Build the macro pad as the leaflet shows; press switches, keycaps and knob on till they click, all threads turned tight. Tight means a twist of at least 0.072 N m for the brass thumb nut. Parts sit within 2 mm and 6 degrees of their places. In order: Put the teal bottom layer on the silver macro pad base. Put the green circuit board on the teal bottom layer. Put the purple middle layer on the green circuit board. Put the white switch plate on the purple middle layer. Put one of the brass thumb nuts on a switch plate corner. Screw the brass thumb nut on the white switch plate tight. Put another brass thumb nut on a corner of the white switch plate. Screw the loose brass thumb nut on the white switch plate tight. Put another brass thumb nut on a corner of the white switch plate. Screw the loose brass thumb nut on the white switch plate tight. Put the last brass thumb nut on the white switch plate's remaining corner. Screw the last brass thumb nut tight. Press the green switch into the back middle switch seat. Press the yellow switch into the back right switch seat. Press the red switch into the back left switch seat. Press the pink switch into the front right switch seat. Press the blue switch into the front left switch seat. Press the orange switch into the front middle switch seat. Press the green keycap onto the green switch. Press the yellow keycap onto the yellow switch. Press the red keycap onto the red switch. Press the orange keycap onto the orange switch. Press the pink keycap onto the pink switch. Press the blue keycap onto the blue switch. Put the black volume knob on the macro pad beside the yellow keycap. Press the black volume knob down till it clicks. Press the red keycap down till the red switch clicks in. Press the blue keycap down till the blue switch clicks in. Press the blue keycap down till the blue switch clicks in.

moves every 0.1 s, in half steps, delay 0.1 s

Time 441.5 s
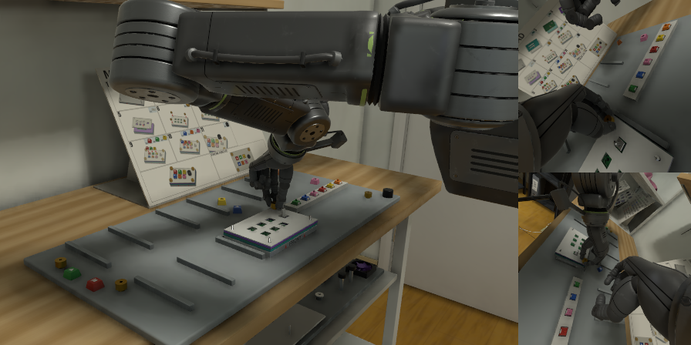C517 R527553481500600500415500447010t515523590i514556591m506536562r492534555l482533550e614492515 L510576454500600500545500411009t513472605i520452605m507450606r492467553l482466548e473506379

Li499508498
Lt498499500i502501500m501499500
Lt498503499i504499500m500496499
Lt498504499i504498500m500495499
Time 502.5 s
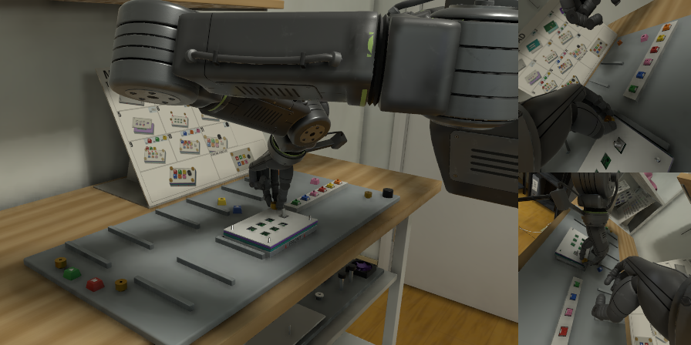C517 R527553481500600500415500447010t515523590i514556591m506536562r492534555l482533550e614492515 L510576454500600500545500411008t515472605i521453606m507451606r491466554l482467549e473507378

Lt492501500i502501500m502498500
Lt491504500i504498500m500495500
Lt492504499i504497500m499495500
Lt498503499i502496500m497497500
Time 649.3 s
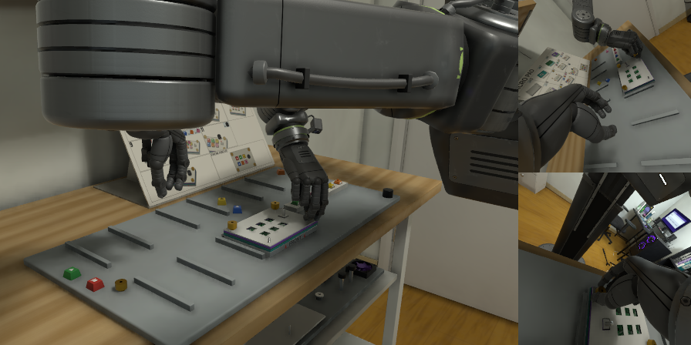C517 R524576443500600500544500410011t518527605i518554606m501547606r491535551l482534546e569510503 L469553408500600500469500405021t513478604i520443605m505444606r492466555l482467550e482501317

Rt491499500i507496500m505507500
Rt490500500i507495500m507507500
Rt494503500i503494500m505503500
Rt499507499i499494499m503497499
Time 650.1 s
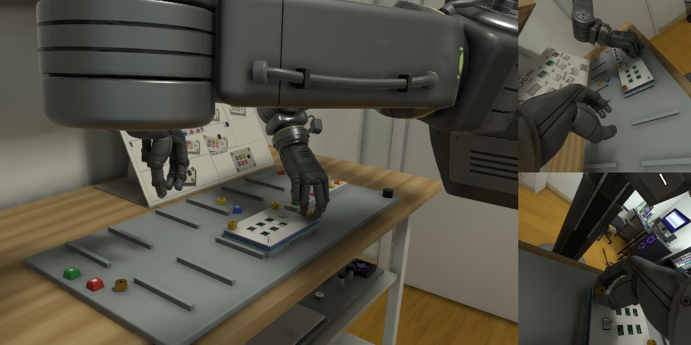C517 R524576443500600500544500410006t509530605i524546604m509552605r491535551l482534546e568510503 L469553408500600500469500405021t513478604i520443605m505444606r492466555l482467550e482501317

Rt506509498i497497499
Rm498492498
Rt506510497i496497498m497492498
Ri496496498
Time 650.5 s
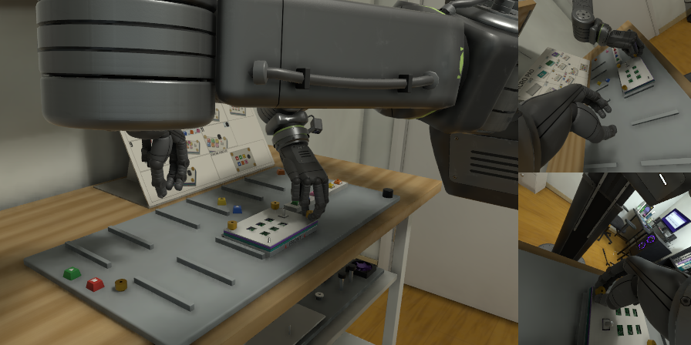C517 R524576443500600500544500410007t512529605i522548605m508550605r491535551l482534546e568510503 L469553408500600500469500405021t513478604i520443605m505444606r492466555l482467550e482501317

Rt505511497i496496498m497492498
Ri496495498m498492498
hold
Rt502498500i499502500m498499500
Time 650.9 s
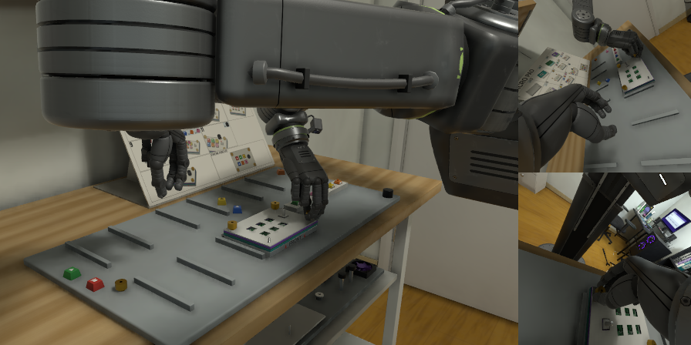C517 R524576443500600500544500410007t516529605i518551605m504547606r491535551l482534546e568510503 L469553408500600500469500405021t513478604i520443605m505444606r492466555l482467550e482501317

Rt502495500i501504500m496502500
Rt500495500i502504500
Rt497496500i505501500m499504500
Rt493498500i507497500m503506500
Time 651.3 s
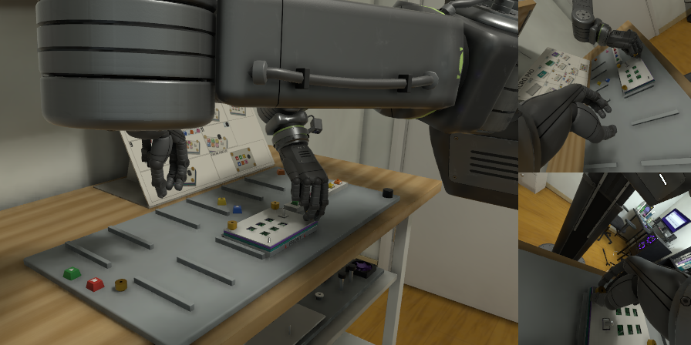C517 R524576443500600500544500410012t518526605i518555605m501547606r491535551l482534546e569510503 L469553408500600500469500405021t513478604i520443605m505444606r492466555l482467550e482501317

Rt490500500i508494500m506507500
Rt492502500i505494500m506505500
Rt497506499i500494499m504500499
Rt502510498i496493498m503494498
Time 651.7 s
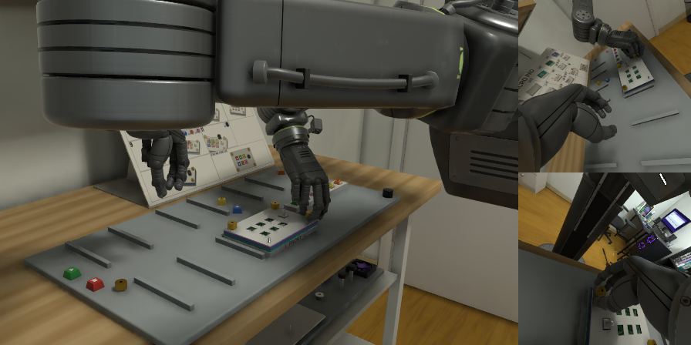C517 R524576443500600500544500410015t509525605i527550606m506554606r491535551l482534546e569510503 L469553408500600500469500405021t513478604i520443605m505444606r492466555l482467550e482501317

Rt504513498i494492498m501491498
Rt506510498i496496499m500491498
hold
Rt506509497i497497498
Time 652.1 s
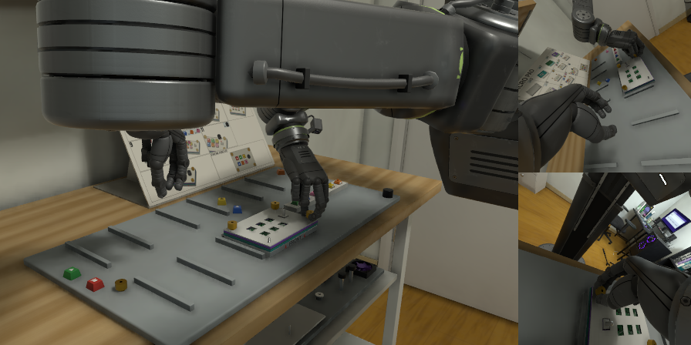C517 R524576443500600500544500410006t510530605i523546605m509551605r491535551l482534546e568510503 L469553408500600500469500405021t513478604i520443605m505444606r492466555l482467550e482501317

Ri496497498m497493497
Rt506510497m496492498
Ri496496498
Rt505511497i496495498m498492498
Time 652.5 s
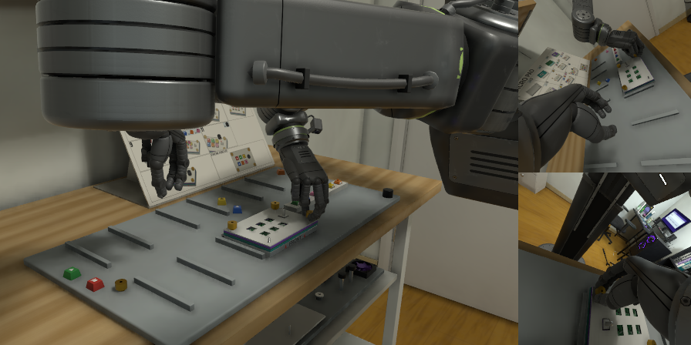C517 R524576443500600500544500410008t512529605i521549605m507550605r491535551l482534546e568510503 L469553408500600500469500405021t513478604i520443605m505444606r492466555l482467550e482501317

Ri496495498m498492498
hold
Rt502499500i499501500m498498500
Rt502496500i501504500m496501500
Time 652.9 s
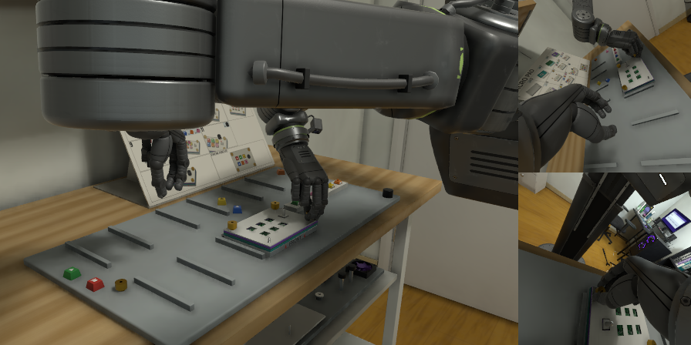C517 R524576443500600500544500410007t517529605i517551605m504546606r491535551l482534546e568510503 L469553408500600500469500405021t513478604i520443605m505444606r492466555l482467550e482501317

Rt501495500
Rt499496499i503502499m498503499
Rt494497500i506499500m502505500
Rt491499500i507496500m505507500
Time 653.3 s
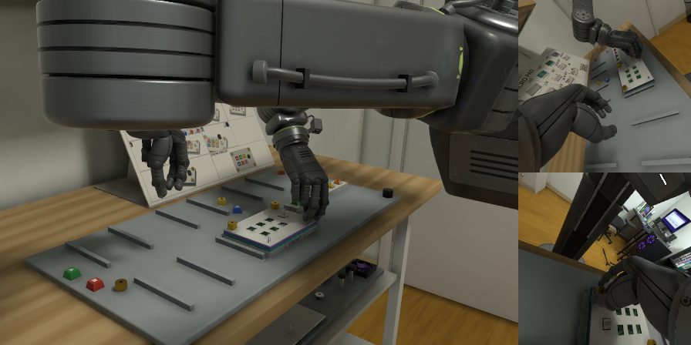C517 R524576443500600500544500410013t518525605i519555605m500548605r491535551l482534546e569510503 L469553408500600500469500405021t513478604i520443605m505444606r492466555l482467550e482501317

Rt490501500i506495500m506506500
Rt495504500i502494500m505502500
Rt500509499i498493499m503496499
Rt504513498i495492498m502492498
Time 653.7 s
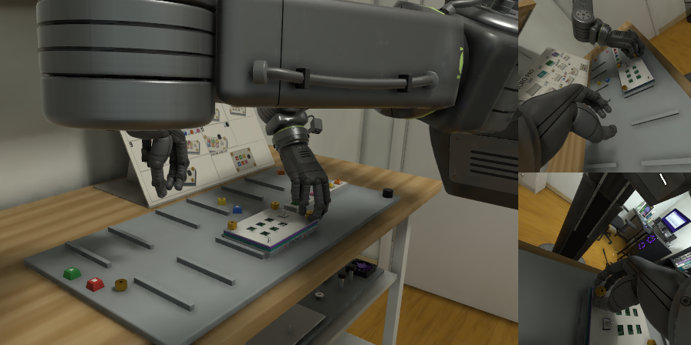C517 R524576443500600500544500410014t508525605i526550605m506554605r491535551l482534546e569510503 L469553408500600500469500405021t513478604i520443605m505444606r492466555l482467550e482501317

Rt507511498m500491498
Ri496496499
hold
Rt505509497i496497498m498493497
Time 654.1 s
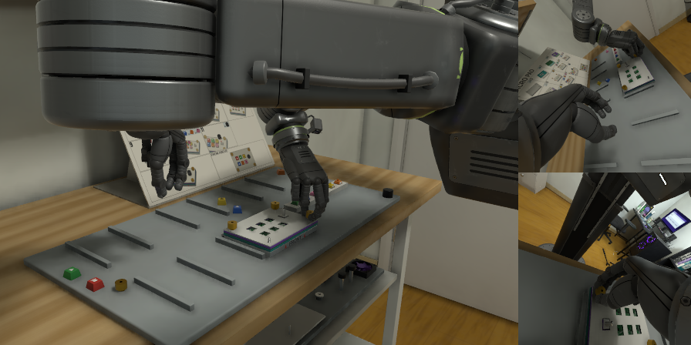C517 R524576443500600500544500410007t510530605i523547605m509551606r491535551l482534546e568510503 L469553408500600500469500405021t513478604i520443605m505444606r492466555l482467550e482501317

Rt505510497m497492498
Rt506510497i496496498
Rt506511497i496496498m497492498
Ri496495498m498492498
